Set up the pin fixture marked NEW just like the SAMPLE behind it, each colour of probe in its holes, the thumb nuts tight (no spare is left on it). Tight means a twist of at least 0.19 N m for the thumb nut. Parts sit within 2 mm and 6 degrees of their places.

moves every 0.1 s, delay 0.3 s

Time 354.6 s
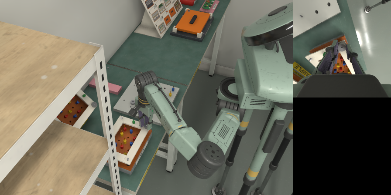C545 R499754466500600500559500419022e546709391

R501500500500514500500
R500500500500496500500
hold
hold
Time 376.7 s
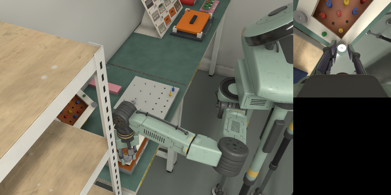C545 R480754424500600500589500545032e562700388

R500499500500444500500
R499500500500444500500e498504499
R499500500500443500500
R500500500500443500500e499502500
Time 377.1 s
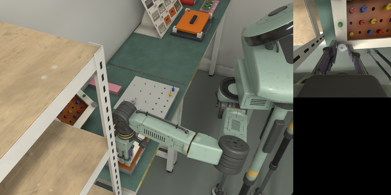C545 R480754425500600500530500595032e562700388

R500500500500444500500e500500500
R500500500500443500500
R500500500500444500500e499501500
R500500500500444500500
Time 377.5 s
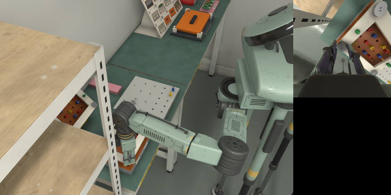C545 R480753424500600500451500587032e562700388

R500500500500444500500e498505499
R500500499500444500500
R500500500500443500500
R500500500500444500500e500497501
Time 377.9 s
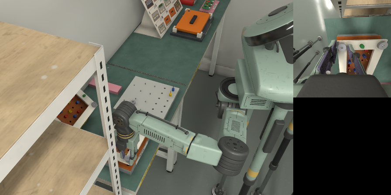C545 R480754424500600500403500525032e562700388

R500500500500447500483
R500501500500465500500
R500500500500483500500
hold
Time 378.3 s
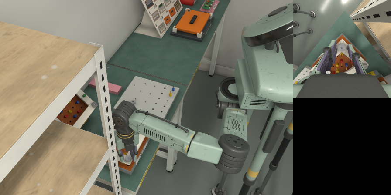C545 R480753425500600500415500447032e562699388

hold
R500500500500500500500
hold
R500500500500500500490
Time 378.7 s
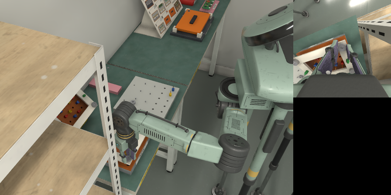C545 R480754424500600500430500429023e563698389

hold
hold
R500500500500523500500
R500500500500545500500
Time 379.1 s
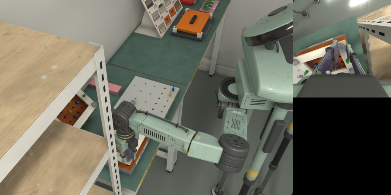C545 R480754424500600500430500429022e563698389

R500500500500555500500
R500500500500556500500e494517496
R500500500500557500500
R500500500500557500500e496514497
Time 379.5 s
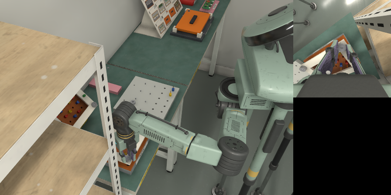C545 R480754424500600500407500462022e561704387

R500500500500556500500
R500500500500556500500e500500500
R500500500500557500500e500497501
R500500500500557500500
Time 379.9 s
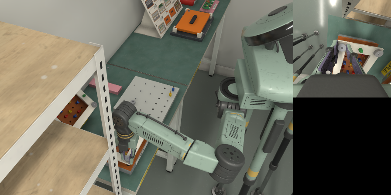C545 R480754425500600500409500541022e559710386

R500500500500556500500e500500500
R500500500500555500500e501495501
R500500500500556500500e501502499
R500500500500557500500e501498500
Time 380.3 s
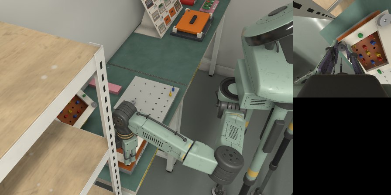C545 R480754425500600500467500594022e559710386

R500500500500557500500e501498500
R500500500500556500500e499505499
R500500500500556500500e501499500
R500500500500555500500e500497501
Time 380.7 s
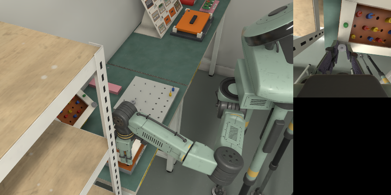C545 R480754425500600500546500589022e560709386

R500500500500555500500e500501500
R500500500500556500500e500497501
R500500500500558500500e500499500
R500500500500556500500e500503499
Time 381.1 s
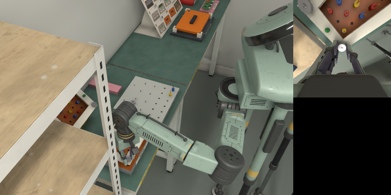C545 R480754424500600500596500529022e560710386

R500500500500557500500e500497501
R500500500500557500500e498500501
R500500500500556500500e498503500
R500500500500556500500e499498501
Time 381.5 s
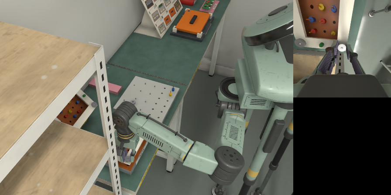C545 R480754424500600500587500450022e560709386

R500500500500556499500e499500500
R500500500500553499510
R500500500500536500509e497508499
R500500500500513500500
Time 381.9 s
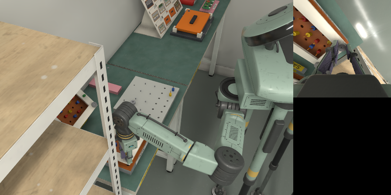C545 R480754424500600500524500403022e560710386

R500499500500483500500
R500500500500458500500e503489502
R501500500500446500500
R501500500500443500500e506483503
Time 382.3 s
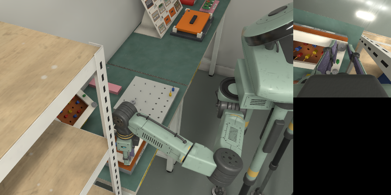C545 R480754424500600500485500401031e559712385

R500500500500444500500
R500499500500444500500e505481505
R500500500500444500500
R500500500500443500500
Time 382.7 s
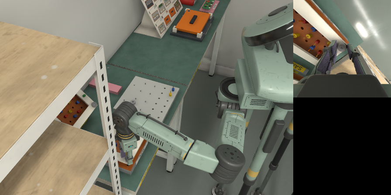C545 R480754424500600500557500418031e561705387

R500500500500444500500e501496501
R500499500500444500500
R500500501500445500500e500502499
R500500500500444500500
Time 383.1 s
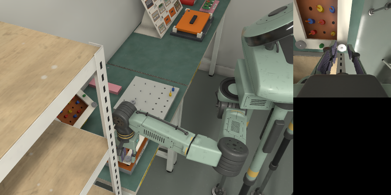C545 R480754424500600500599500485031e562700388

R500500500500444500500e500502499
R500500500500444500500e500500500
R500500501500444500500e500500500
R500500500500444500500e498502500
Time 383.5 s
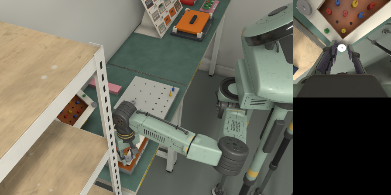C545 R480754424500600500579500561031e562700388

R500500500500444500500
R499500500500443500500e499503499
R500500500500443500500
R500500500500444500500e499502500
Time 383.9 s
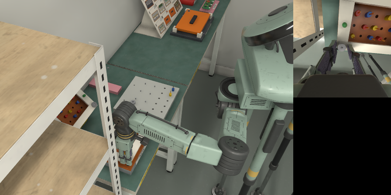C545 R480754425500600500511500599031e562700388

R500500499500445500500e500501500
R499500500500444500500
R500500499500443500500e500499500
R500500500500443500500
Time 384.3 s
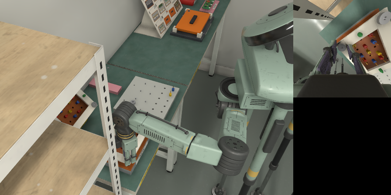C545 R480754425500600500436500577031e562701388

R500500500500445500500e500502499
R500500500500443500500e500501500
R500500500500444500500
R500500499500446500483
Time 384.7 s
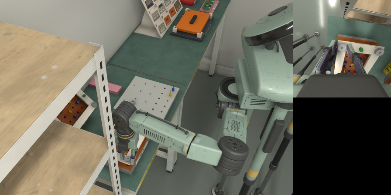C545 R480754424500600500400500506031e562700388

R500500500500465500500
R500500500500483500500
R500500500500495500500
hold
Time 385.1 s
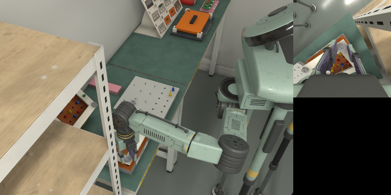C545 R480754424500600500423500436028e563697389

hold
R500500500500523500500e499505498
R500500500500545500500
R500500500500555500500e496517494
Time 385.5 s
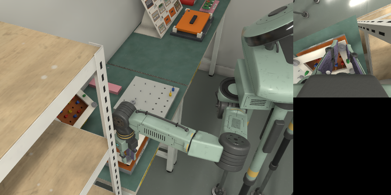C545 R480754424500600500429500430023e563697389

R500500500500556500500
R500500500500557500500e496517495
R500500500500556500500
R500500500500556500500e496515497
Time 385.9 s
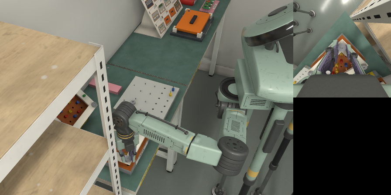C545 R480754424500600500401500483022e561703387

R501500500500556500500
R501500500500556500500e499505499
R501500500500557500490e502497500
R501500500500557500500
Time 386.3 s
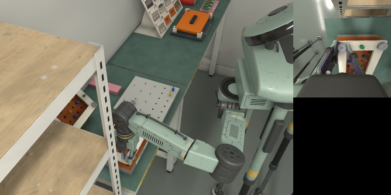C545 R480754424500600500420500559022e560710386

R500500500500555500500e500501500
R500500500500557500500e502497500
R500500500500556500500
R500500500500556500500e500500500
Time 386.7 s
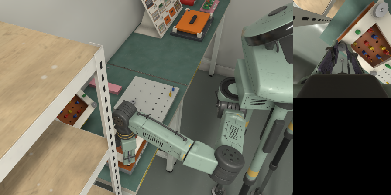C545 R480754425500600500487500599022e560710386

R500500500500557500500e501496501
R500500500500556500500e500500500
R500500499500556500500e500500500
R500500500500556500500e501498500
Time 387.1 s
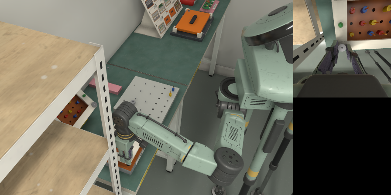C545 R480754425500600500563500578022e560710386

R500500500500556500500e498503500
R500500500500556500500e499501500
R500500500500557500500e499498501
R500500500500556500500e499501500
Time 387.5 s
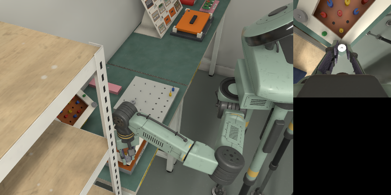C545 R480754424500600500600500509022e560710385

R500500500500557500500e501496501
R500500500500557500500e500497501
R500500500500557500500e499505499
R500500500500557500500
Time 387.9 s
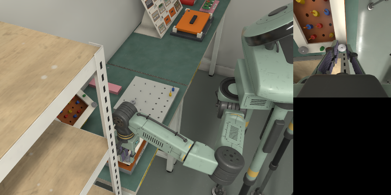C545 R480754424500600500575500434022e560710386

R500500500500553500510e496513498
R500500500500535500500
R500500500500513500500
R500500500500482500500
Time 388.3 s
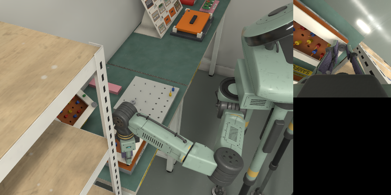C545 R480754424500600500504500400022e559714385

R500500500500458500500e504489501
R500500500500446500500
R501500500500443500500e505483503
R500500500500442500500
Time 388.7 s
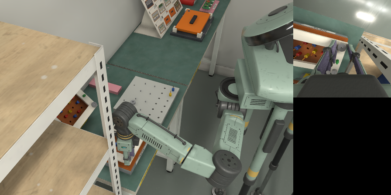C545 R480754424500600500501500400032e559712385

R500500500500442500500e504483504
R500500500500442500500e505482504
R500500500500443500500
R500499501500444500500e505483505
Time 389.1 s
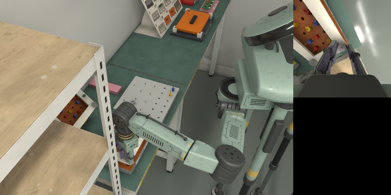C545 R480754424500600500573500432032e561706386

R500500500500444500500e502494502
R500499500500443500500
R500500500500444500500e500502499
R500500500500443500500e500501499
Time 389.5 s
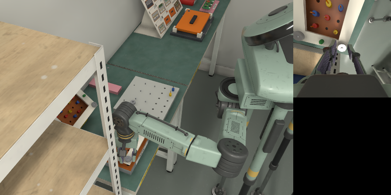C545 R480754424500600500600500508032e562700388

R500500501500443500500
R500500500500443500500e499502500
R500500500500442500500
R499501500500444500500e499504499
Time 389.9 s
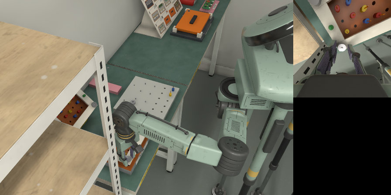C545 R480754425500600500563500577032e562700388

R500499500500443500500
R500500500500443500500e499502499
R500500499500442500500e499501500
R499500500500444500500
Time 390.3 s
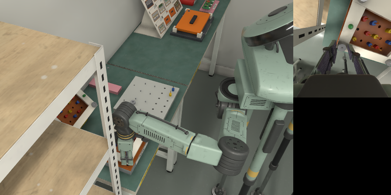C545 R480754425500600500487500599032e562700388

R500500500500443500500e500498501
R500499500500442500500
R500500500500446500483e500500500
R500500499500464500500
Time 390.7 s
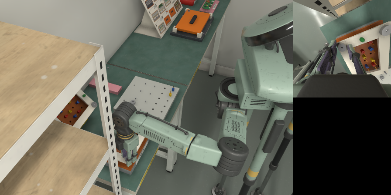C545 R480754424500600500419500558032e562700388

R500501500500483500500
hold
hold
hold
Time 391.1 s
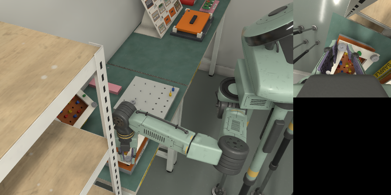C545 R480754424500600500400500499023e562699388

R500500500500521500500
R500500500500543500490
R500500500500552500500e496517495
R500500500500553500500
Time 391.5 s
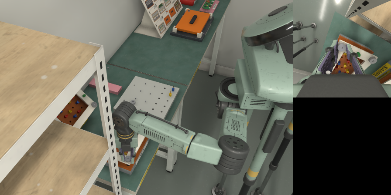C545 R480754424500600500400500499022e562700388

R500500500500553500500e495515497
R500500500500553500500
R501500500500554500500e496513498
R501500500500552500500e501498500
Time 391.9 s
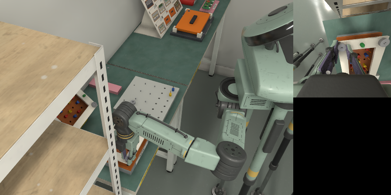C545 R480754424500600500426500567022e560708386

R501500500500552500500e501495501
R500500500500553500500
R500500500500553500500e499502500
R500500500500554500500e501495501
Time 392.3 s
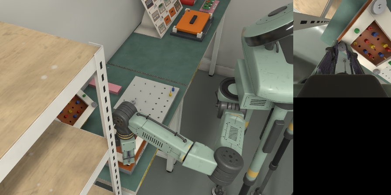C545 R480754425500600500493500600022e560709386

R500500500500553500500
R500500500500553500500e500500500
R500500500500553500500e501495501
R500500500500551500500e500499500
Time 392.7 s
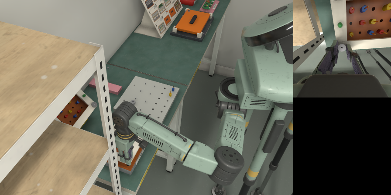C545 R480754425500600500564500577022e560711385

R500500500500543500500
R500500500500533500500e501499500
R500500500500527500500e503490502
R500500500500526500500
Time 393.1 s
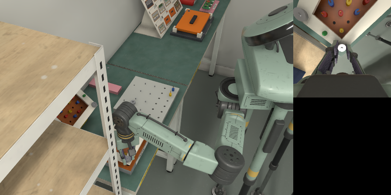C545 R480754424500600500599500514022e559711385

R500500500500526500500e499502500
R500500500500527500500
R500500500500527500500
R500500500500526500500e498506499
